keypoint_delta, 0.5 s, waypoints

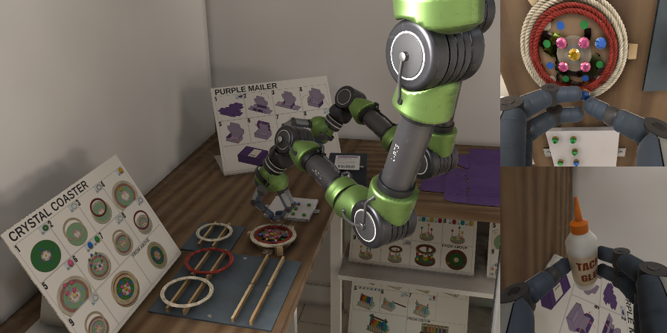R 75 614 1726, -98 21 1, -21 -98 -4, 26, tips 0 -22 145, 12 21 146, -12 22 146. L 27 719 1398, 3 100 -1, -90 3 44, 0, tips 0 9 129, 12 -11 131, -12 -7 129. Base. Camera 1546, -2 38 93, 100 5 0

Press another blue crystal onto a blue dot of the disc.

R500500500497485499503514501t500508498i500495499m500492498 L497520490505500498497500502t500498499i500504498m500500500 B500500500
